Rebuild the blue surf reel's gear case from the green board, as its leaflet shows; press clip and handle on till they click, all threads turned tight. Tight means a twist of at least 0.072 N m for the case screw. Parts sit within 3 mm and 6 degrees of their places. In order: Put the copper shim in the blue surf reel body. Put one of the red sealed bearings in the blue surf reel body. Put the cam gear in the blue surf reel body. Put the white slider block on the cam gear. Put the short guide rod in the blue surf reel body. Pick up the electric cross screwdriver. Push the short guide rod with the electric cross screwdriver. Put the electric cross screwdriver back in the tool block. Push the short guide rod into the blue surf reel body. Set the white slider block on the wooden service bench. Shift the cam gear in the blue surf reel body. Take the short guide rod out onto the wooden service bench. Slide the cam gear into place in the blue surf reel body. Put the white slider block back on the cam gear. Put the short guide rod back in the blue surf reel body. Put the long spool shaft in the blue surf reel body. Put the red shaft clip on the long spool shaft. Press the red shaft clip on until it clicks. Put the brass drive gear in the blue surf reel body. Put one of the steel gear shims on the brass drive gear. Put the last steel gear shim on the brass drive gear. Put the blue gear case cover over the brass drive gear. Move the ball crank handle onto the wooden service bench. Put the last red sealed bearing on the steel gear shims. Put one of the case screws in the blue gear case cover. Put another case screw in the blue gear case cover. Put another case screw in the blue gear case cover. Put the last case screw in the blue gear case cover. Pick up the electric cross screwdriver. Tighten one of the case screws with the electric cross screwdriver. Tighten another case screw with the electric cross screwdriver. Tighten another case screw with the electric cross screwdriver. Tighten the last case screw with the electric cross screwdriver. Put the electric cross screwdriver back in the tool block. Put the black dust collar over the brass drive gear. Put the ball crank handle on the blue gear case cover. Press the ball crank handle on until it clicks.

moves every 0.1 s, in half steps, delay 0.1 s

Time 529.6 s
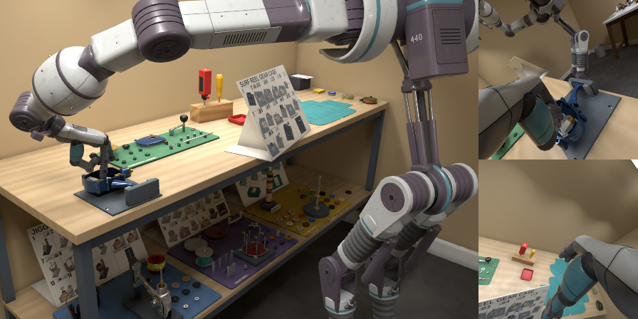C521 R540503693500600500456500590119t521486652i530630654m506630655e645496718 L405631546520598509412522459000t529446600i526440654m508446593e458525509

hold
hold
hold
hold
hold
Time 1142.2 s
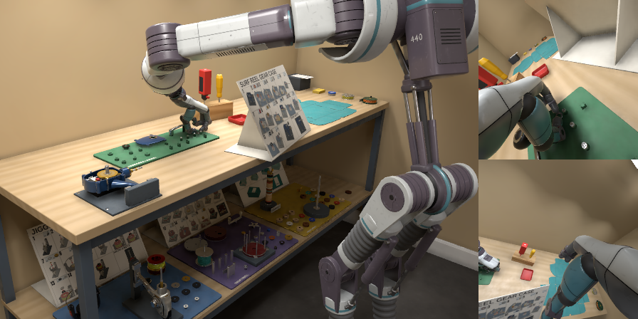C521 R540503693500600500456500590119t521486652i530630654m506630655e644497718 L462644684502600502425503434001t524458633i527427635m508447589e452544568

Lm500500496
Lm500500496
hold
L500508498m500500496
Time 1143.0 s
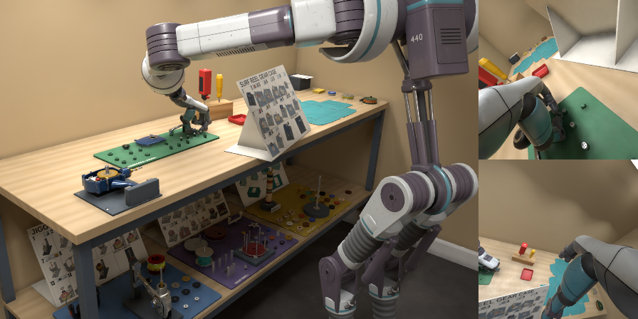C521 R540503693500600500456500590119t521486652i530630654m506630655e644497718 L462644684502600502425503434001t524458633i527427635m508446581e452544568

hold
hold
L500502498t501489495i502511495m500499499
L500496498498502502500
L500486500t501490495i502510495
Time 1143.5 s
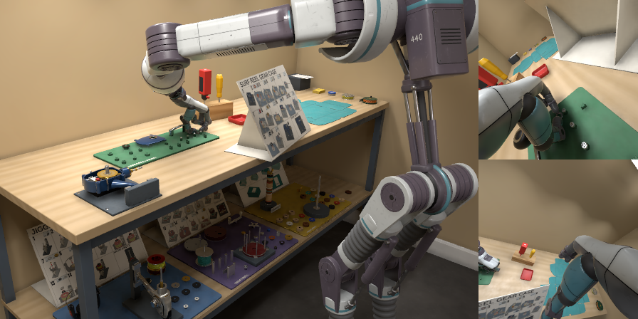C521 R540503693500600500456500590119t521486652i530630654m506630655e644497718 L462644684502600502425503434002t524458633i527427635m508445579e452544568

L500474500t501494497i501506497m500499499
L500466500t501497498i501504498m500499500
L500466500m500500501
L500476500
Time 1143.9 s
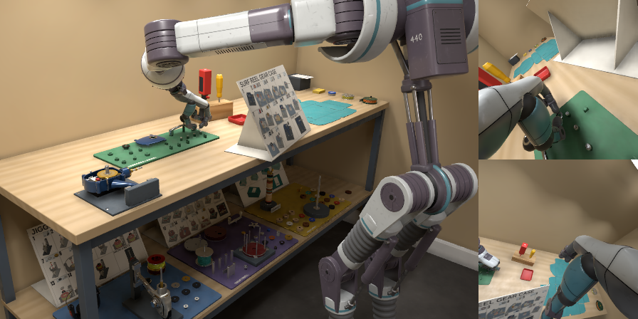C521 R540503693500600500456500590119t521486652i530630654m506630655e644497718 L462637684501600501425502434003t525458633i527427636m508444578e451541566

L500490500t500497499
hold
hold
hold
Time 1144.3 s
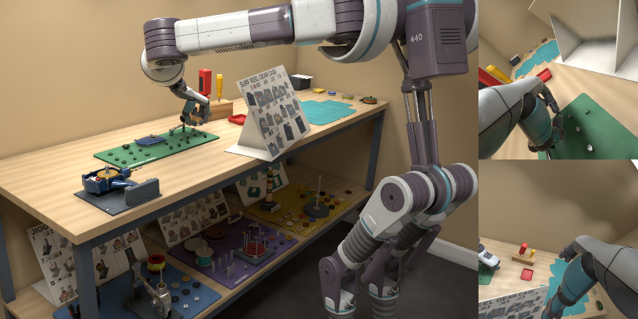C521 R540503693500600500456500590119t521486652i530630654m506630655e644497718 L462636684501600501424502434002t524459633i527427636m508444579e451540566

hold
L497498493
L493496483
L484492460
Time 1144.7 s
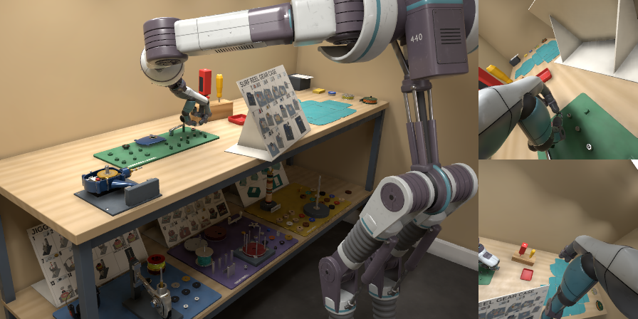C521 R540503693500600500456500590119t521486652i530630654m506630655e644497718 L462636683501600501424502434002t524459633i527427636m508444579e451540566

L476490437
L465488415t501495498i501505498
L461488404500500498500
L460488400
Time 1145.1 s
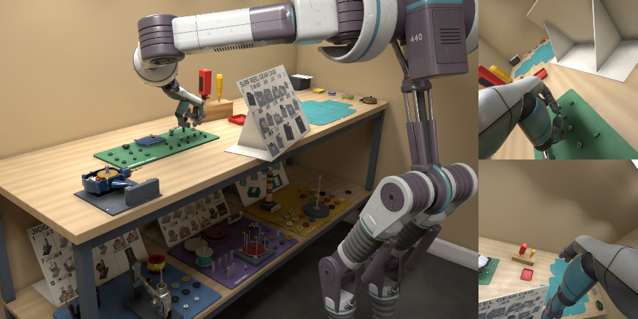C521 R540503693500600500456500590119t521486652i530630654m506630655e644497718 L456633668501600502425502434002t524459633i527427636m508444579e450537554

L461488402t501494498i501506497
L459488402t501493497
L461490404t501492497i501507496
L460490400i501508496
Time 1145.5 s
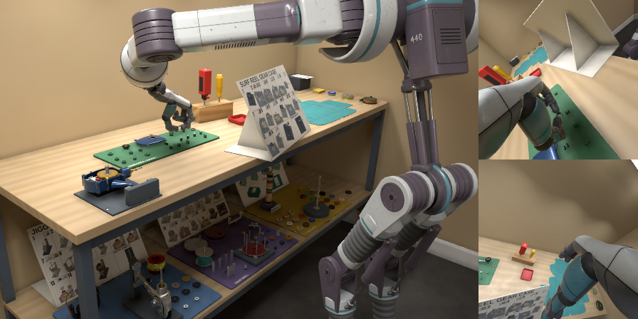C521 R540503693500600500456500590119t521486652i530630654m506630655e644497718 L447631647501600502425502434002t525458633i527427636m508444579e451533535

L460490398t501491496i501509495
L458488398
L460490400
L459490402
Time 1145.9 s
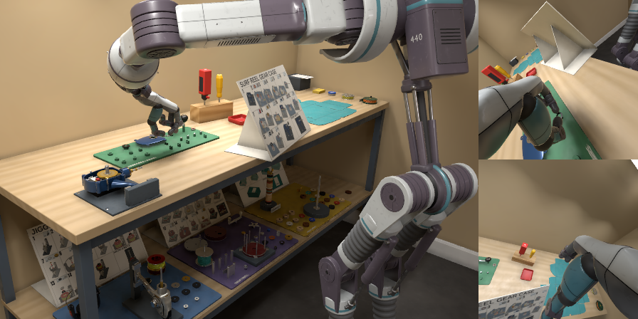C521 R540503693500600500456500590119t521486652i530630654m506630655e644497718 L439628625501600502425502434002t525458634i527427636m508444579e454527519

L459490402500502498500
L460490400
L461492402t501492497i502508496
L460492400t501491496i502509495
